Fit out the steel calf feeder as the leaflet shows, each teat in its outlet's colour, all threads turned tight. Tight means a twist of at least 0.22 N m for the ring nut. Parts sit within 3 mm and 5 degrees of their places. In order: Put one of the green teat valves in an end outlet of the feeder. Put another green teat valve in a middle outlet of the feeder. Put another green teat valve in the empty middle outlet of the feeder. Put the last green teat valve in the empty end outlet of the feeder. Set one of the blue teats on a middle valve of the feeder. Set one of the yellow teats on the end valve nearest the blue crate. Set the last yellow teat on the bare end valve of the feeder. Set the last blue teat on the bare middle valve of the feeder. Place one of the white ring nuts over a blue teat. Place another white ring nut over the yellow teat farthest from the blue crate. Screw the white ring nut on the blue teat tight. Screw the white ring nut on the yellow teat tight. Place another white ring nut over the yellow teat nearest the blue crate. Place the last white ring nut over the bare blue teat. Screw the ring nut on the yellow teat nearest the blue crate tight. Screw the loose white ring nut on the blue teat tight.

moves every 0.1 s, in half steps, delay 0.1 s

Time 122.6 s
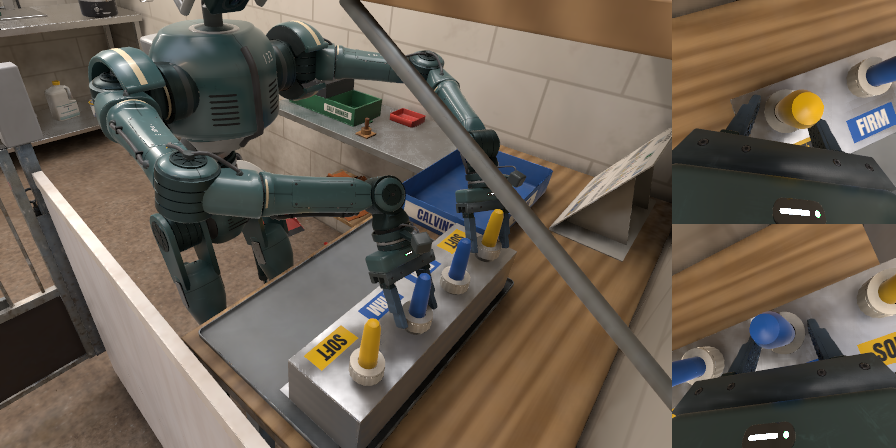C536 R541636375536584459426500433063e451577379 L585637425518584449405500467063e558574524

R503500503500422500500 L503498500500422500500
R503500503500416500500e455498476 L503500503500414500500e497514454
R501500501500418500500 L503498503497416500500
R501500501499424499500e481502490 L503502503497422500500
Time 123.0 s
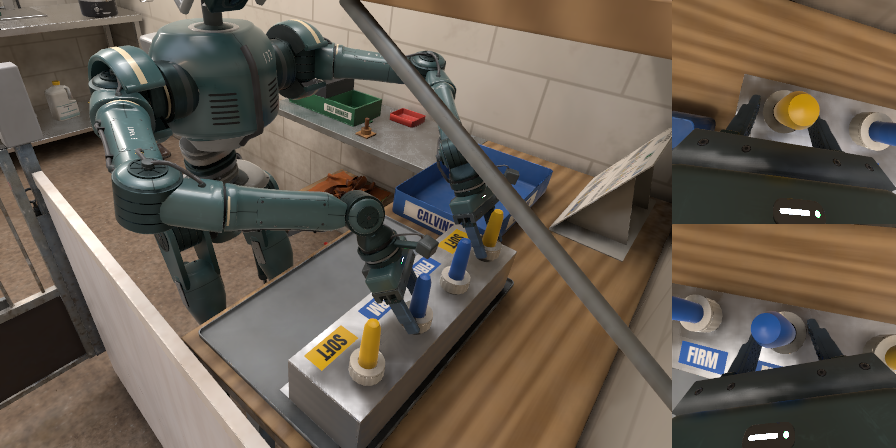C536 R541636376552584487475500403063e440577372 L586637426543584468439500420063e557573518

R500502503499426499500 L503502503500424500500
R500500500497426500500 L500500503500424500500
R499502501499424501500 L498500504500424500500
R501500504499420501500 L498500504500422500500
